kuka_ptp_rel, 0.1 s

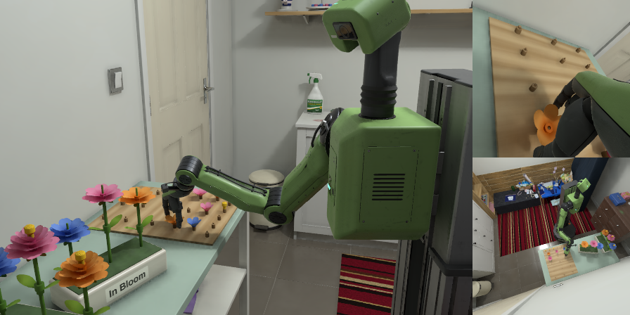R joints 24 29 94 -94 46, 566 -413 39, -2 -1 -100, 61 -79 -1, 38, tips 15 10 124, 15 83 125, 6 43 74, -10 40 66. Torso joints 595. Base. Camera 294 821 643, 5 -95 -30, -100 -5 -1

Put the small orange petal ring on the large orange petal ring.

PTP_REL {A1 0.06, A2 -0.02, A3 0.07, A4 -0.12, A5 -0.03}
GRIP(34.9)
SET_middle({middle_x 0.0, middle_y 0.0, middle_z -1.1})
SET_ring({ring_x 0.0, ring_y 0.0, ring_z -1.6})
